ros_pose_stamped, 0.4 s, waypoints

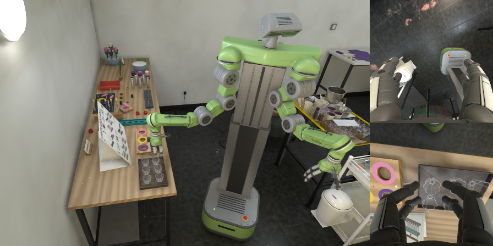R 361 -525 99, 0 0 -100, 80 60 0, 46, tips 18 -31 147, 18 31 147, -18 31 147, -18 -31 147. L 352 395 188, 0 0 -100, 0 -100 0, 126, tips 18 74 147, 18 -74 147, -18 -74 147, -18 74 147. Base. Camera 1355 -56 1122, -78 -23 -58, -31 95 4
right_pose: {position: {x: 0.3613, y: -0.5252, z: 0.0986}, orientation: {x: -0.447, y: -0.895, z: 0.002, w: 0.001}}
right_gripper: {position: 0.0459}
right_thumb: {thumb_x: 0.0184, thumb_y: -0.0311, thumb_z: 0.1466}
right_index: {index_x: 0.0184, index_y: 0.0308, index_z: 0.1469}
right_middle: {middle_x: -0.0184, middle_y: 0.0308, middle_z: 0.1469}
right_ring: {ring_x: -0.0184, ring_y: -0.0307, ring_z: 0.1469}
left_pose: {position: {x: 0.3524, y: 0.3949, z: 0.1879}, orientation: {x: -1.000, y: 0.000, z: 0.001, w: 0.000}}
left_gripper: {position: 0.1261}
left_thumb: {thumb_x: 0.0184, thumb_y: 0.0740, thumb_z: 0.1466}
left_index: {index_x: 0.0184, index_y: -0.0741, index_z: 0.1465}
left_middle: {middle_x: -0.0184, middle_y: -0.0741, middle_z: 0.1465}
left_ring: {ring_x: -0.0184, ring_y: 0.0741, ring_z: 0.1465}
base: {forward: 0.0000, left: 0.0000, turn_left: 0.000}

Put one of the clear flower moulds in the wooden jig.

right_pose: {position: {x: 0.3652, y: -0.5310, z: 0.0495}, orientation: {x: -0.447, y: -0.895, z: 0.002, w: 0.000}}
right_gripper: {position: 0.0461}
right_thumb: {thumb_x: 0.0184, thumb_y: -0.0307, thumb_z: 0.1470}
right_index: {index_x: 0.0184, index_y: 0.0311, index_z: 0.1469}
right_middle: {middle_x: -0.0184, middle_y: 0.0311, middle_z: 0.1469}
right_ring: {ring_x: -0.0184, ring_y: -0.0311, ring_z: 0.1469}
left_pose: {position: {x: 0.3526, y: 0.3946, z: 0.1880}, orientation: {x: -1.000, y: 0.000, z: 0.000, w: 0.000}}
base: {forward: -0.0001, left: 0.0000, turn_left: 0.000}
